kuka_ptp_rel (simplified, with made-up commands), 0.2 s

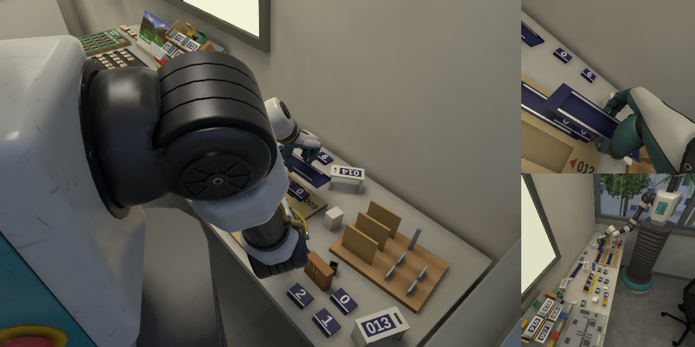R joints 11 15 88 -19 -83 61, 449 -422 135, -4 -2 -100, 45 -90 -1, 44, tips 15 18 124, 23 77 125, 6 77 125, -10 42 56, -22 42 51. Torso joints 458. Base. Camera -231 -182 754, 72 -14 -68, -20 -98 -1

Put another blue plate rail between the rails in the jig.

PTP_REL {A1 3.59, A2 -6.43, A3 -6.19, A4 -6.84, A5 2.32, A6 1.00}
GRIP(29.6)
